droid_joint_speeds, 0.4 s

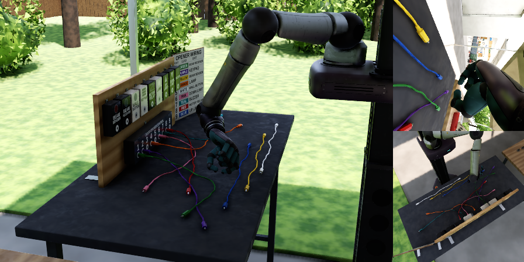R joints -49 84 -35 90 -76 -94 -46, 387 335 83, 18 76 -63, -96 26 4, 4, tips 18 33 106, 18 61 108, 7 44 74, -10 40 66, -22 39 60. Torso joints 905. Base. Camera 82 1642 645, 26 -92 -31, -96 -27 0

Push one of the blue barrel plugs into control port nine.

[-0.16, 0.28, 0.00, -0.53, -0.16, 0.03, 0.04, 0.96, 0.000, 0.000, 0.000, 0.000, 0.000, 0.000, 0.000, 0.000, 0.000, 0.000, 0.000, 0.000, 0.000, 0.000, 0.000, -0.001, 0.000, 0.000, 0.000]
